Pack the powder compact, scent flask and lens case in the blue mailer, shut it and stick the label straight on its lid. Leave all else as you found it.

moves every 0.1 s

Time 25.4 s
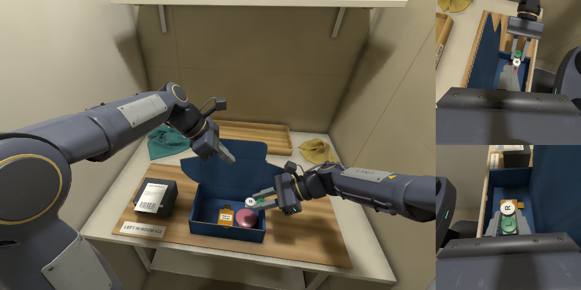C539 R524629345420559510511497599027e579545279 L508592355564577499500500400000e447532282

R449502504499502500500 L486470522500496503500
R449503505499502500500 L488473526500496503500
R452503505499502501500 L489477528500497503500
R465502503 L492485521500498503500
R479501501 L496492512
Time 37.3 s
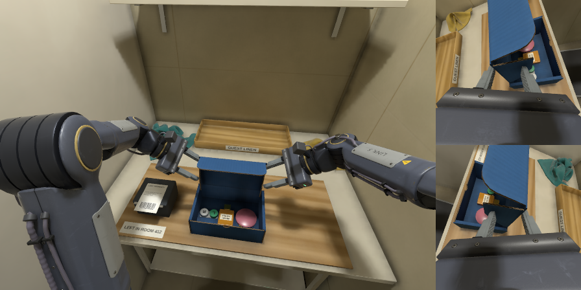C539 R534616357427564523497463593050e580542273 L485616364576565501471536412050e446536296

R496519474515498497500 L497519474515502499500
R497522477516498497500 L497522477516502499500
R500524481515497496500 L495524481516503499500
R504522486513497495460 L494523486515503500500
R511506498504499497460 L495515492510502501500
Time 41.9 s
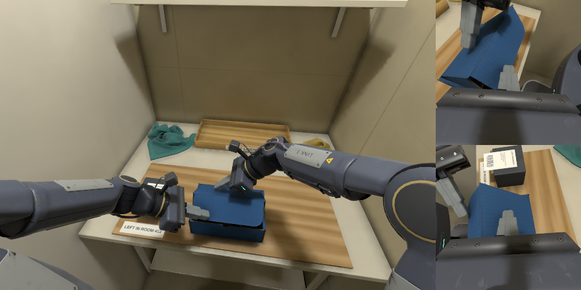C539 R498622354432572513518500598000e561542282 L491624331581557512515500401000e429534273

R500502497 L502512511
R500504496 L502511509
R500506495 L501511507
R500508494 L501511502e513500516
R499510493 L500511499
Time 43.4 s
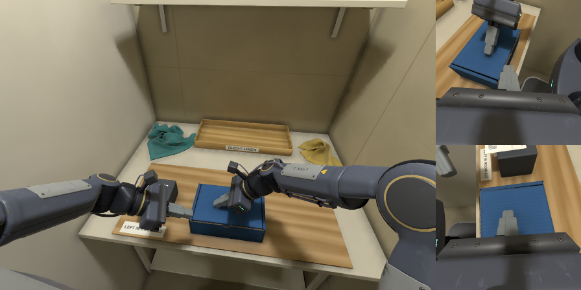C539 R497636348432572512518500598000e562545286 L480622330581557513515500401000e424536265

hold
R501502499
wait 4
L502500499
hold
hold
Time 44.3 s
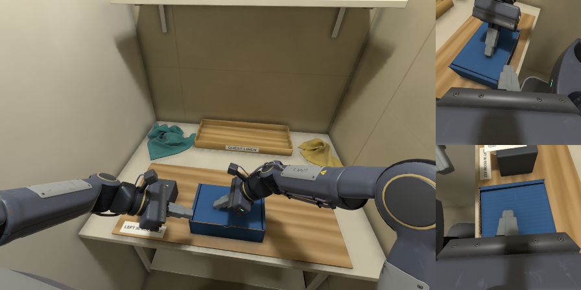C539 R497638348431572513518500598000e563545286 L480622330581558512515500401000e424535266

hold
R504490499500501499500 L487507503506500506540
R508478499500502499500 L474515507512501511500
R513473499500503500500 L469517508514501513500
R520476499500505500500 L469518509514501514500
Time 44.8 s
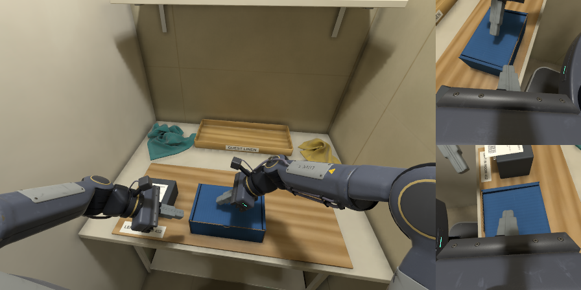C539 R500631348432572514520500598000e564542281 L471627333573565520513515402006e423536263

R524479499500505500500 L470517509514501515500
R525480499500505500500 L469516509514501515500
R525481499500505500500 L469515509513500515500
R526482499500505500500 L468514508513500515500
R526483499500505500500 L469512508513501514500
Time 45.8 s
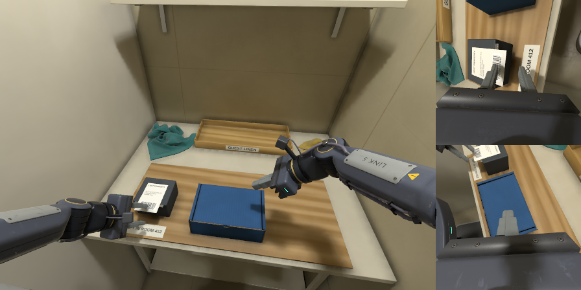C539 R526612348436572527538500592000e572535262 L439641343536576553490560421040e420537259

R505497499500501500500 L494501501e498501499
L498499499501500501500
R500499499 L500499499
hold
hold
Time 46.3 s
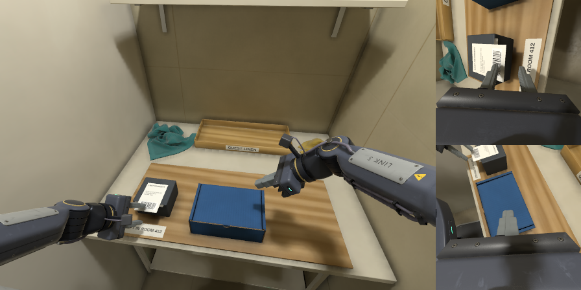C539 R527611348436572527539500592000e573535262 L438641343534576555488561422040e419538259

L504499508
L508499516
L508499516
L505499510
L503495505
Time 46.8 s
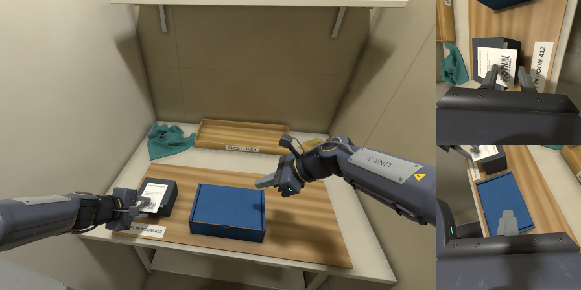C539 R527611348436572527539500592000e573535261 L440641349534576555488561422040e423536267

L501490502501500500460
L500488501
L500489501
L500492501
L501495500
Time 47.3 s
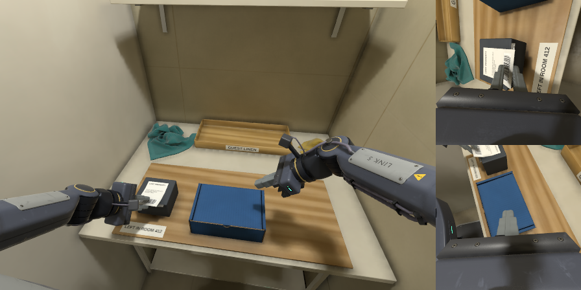C539 R527611348436572527539500592000e573535262 L440637351534576555488562422016e421537263

L500496497
L500498495
hold
L501501498499500500500
hold
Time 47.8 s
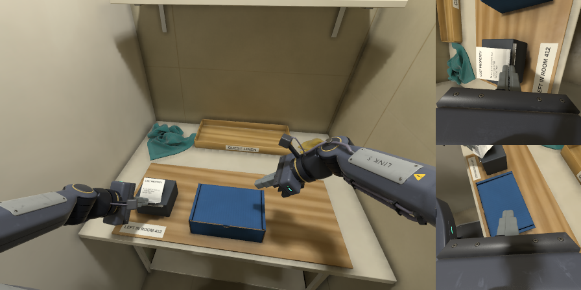C539 R527611348436572527539500592000e573535262 L440635350534576556489562423000e420537260

hold
R500501499 L501491499
R500503499 L501480500
R500504498 L501469504
R501504499501500501500 L503466507500501500500
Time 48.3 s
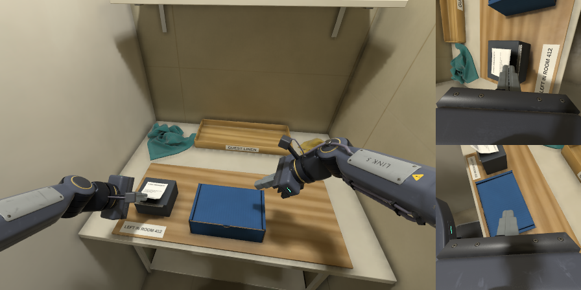C539 R527612348436572527539500592000e573535262 L440629351534576555489562422000e421537255

R501505499 L510468506500506500500
R500505499 L519474503500512499500
R499504499 L525484500500516499500
R500504499 L527491499501519499500
R501504499 L528495499501519498500
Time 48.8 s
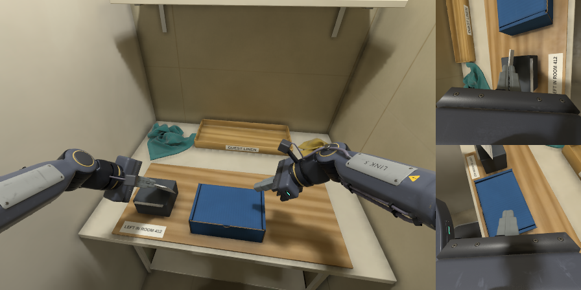C539 R527615348436571528539500592000e573536263 L450616353546576546472562427000e421537255

R501504499 L530496499501519498500
R501504499 L531496498501519499500
R500504499 L530496498501519499500
R500504499 L531497497501519498500
R500504499 L532497497501519498500
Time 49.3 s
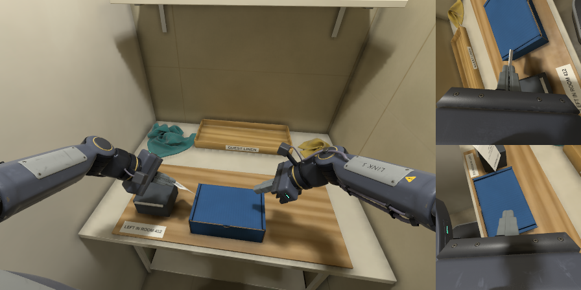C539 R527618348436571528539500592000e573536265 L466614353561574528450564442000e425535267

R500504498 L532497497501519499500
R500504498 L531498497501519499500
R501505499 L530499497501518498500
R500505499 L531499497501518498500
R500504499500500499500 L530499498501519498500e524499527
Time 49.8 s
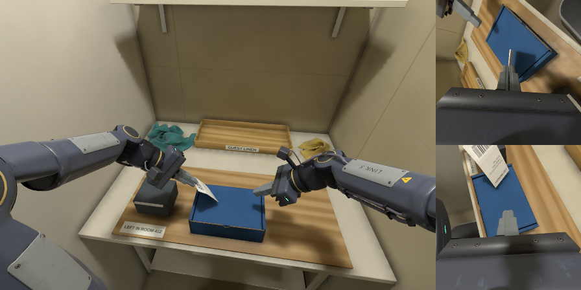C539 R527621348436571528539500592000e573537266 L483614351569572506435566463000e434534280

R500503499 L529500497501519498500
R500504499 L529500497501518498500
R500504499 L529500497501518498500
R500504499 L528501497501518498500
R501504499 L528501498501518498500
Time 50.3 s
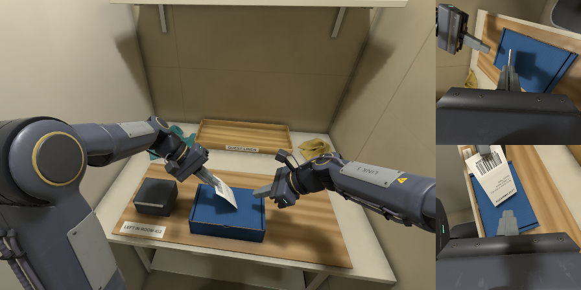C539 R527623348436572527539500592000e573537267 L499614350570570483428569489000e446535293

R500504499 L528501498501519498500
R500504499 L526501498501518498500
R500503499 L518501498501513499500
L511501498501508499500
R499500498
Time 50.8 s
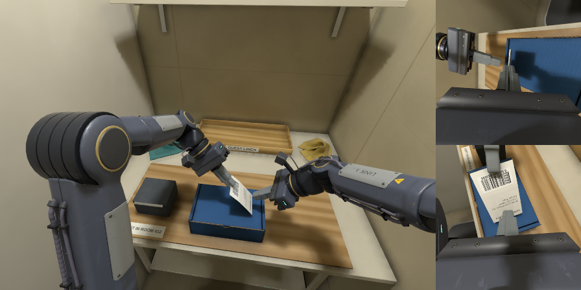C539 R527625348436572528539500592000e573538268 L510615350564568466430570508000e454539303

L501499499
hold
hold
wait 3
L499500499
hold
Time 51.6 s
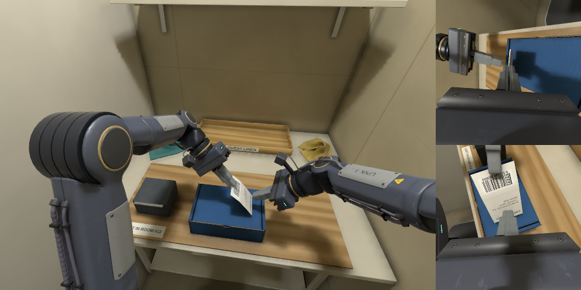C539 R527625348436572527539500592000e573538268 L510615350564568465430571510000e454539303

hold
hold
R491501500 L492507500
R481502501 L483516500
R477505502 L479521501
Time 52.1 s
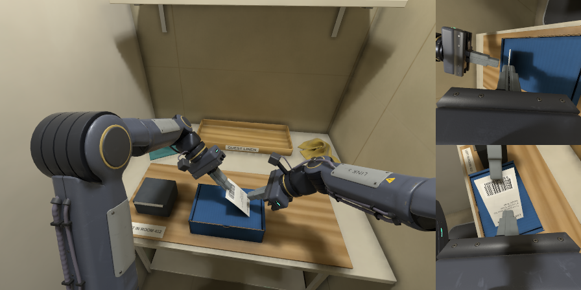C539 R522626348436572527539500592000e572538269 L506620350564568465430571510000e454540304

R479508502 L479522500
R485513501 L482529501
R491517500 L485535501
R496520500 L491524500e506508513
R498519500 Le505503505
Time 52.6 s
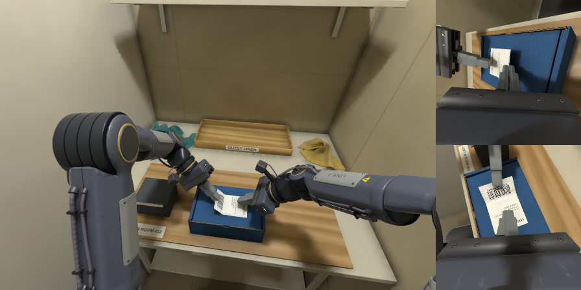C539 R516634349436572527539500592000e570540275 L499633351565568465430571509000e454544311

R500514499
R500510498 L500499499500501501513
R500505499 L500499499
R500506499
hold
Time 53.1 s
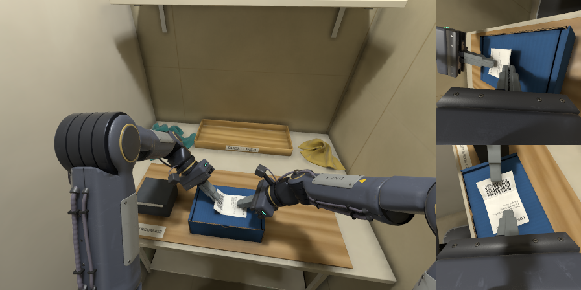C539 R516637349436571528539499592000e571542278 L498633351564568465430571510008e454544312

hold
hold
hold
hold
R497499499 L491490502
R492494500 L481480506500499500500
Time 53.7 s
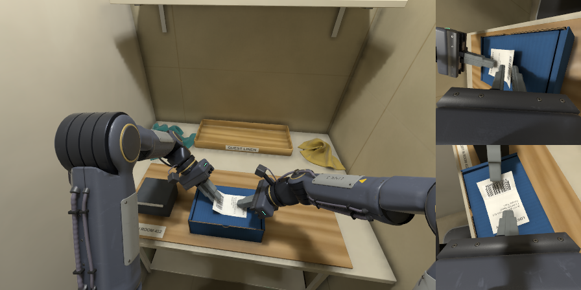C539 R516637349436572528539500592000e570542278 L497632351564568464430571510013e454543311

R478493502 L476476507498496500500
R470496503 L476477506496494501500
R479505502 L481483505494491501500
R491510500 L484488504492488501540
R500507499 L485490503490486502540
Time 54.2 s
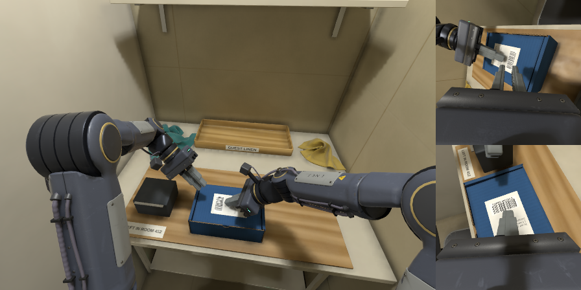C539 R506637351436572528539499592000e566542281 L486622355567566468429570494013e448542307

R500504498 L484490503490486502540
R498499499499500500500 L484491504491487502540
R493493499 L485491503491487502540
R480493501 L484491503491487502540
R473497502 L485491503492488501527
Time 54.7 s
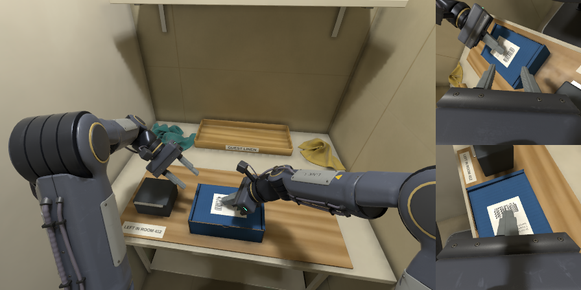C539 R502636351436572527539500592000e563542281 L477617357572564474431563464057e445541305

R480506502 L489493502494490501500
R493510501 L494496501496494501500
R500507499
L500499499
L500500499500500500500
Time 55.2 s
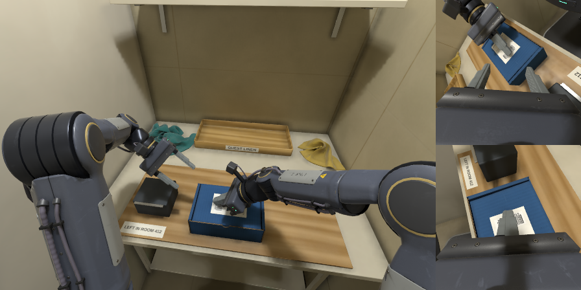C539 R496637352436571528539500592000e561543284 L474616358574563477435560453070e444541305

hold
hold
hold
R510487496499500499540
R522469492499500499540
R533460488500500500540
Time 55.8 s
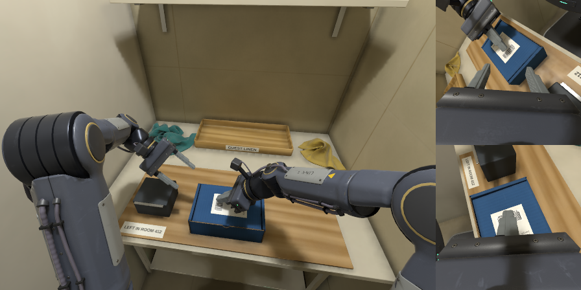C539 R501631350436572527539500592000e562540278 L474616358574563477435560453070e444541304

R539466485500500500540 L501498498
R543470485500500500540
R543473485500500500540
R532480488500500500540
R519488493500500500527
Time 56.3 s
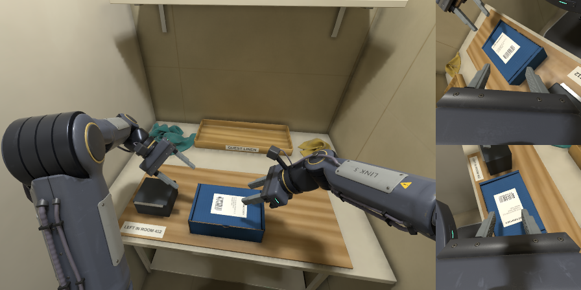C539 R521616344436572528540500592058e571535261 L474615358574563477435560453070e444541305

R508495497
hold
hold
hold
hold
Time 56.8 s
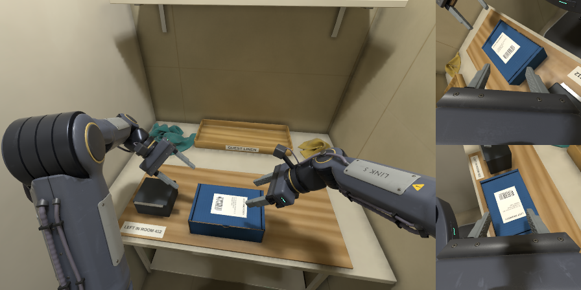C539 R523615343436572527540500592070e572534259 L474616358574563477435560453070e444541305

hold
hold
hold
hold
hold
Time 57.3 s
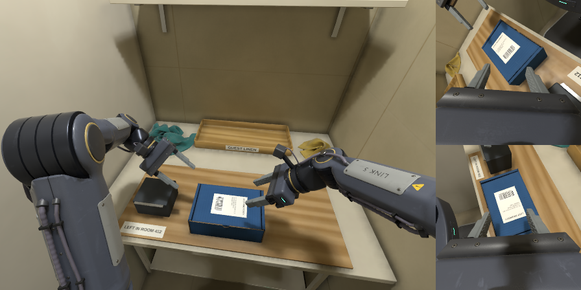C539 R523615343436572527540500592070e572534259 L474616358574563477435560453070e444541305

done
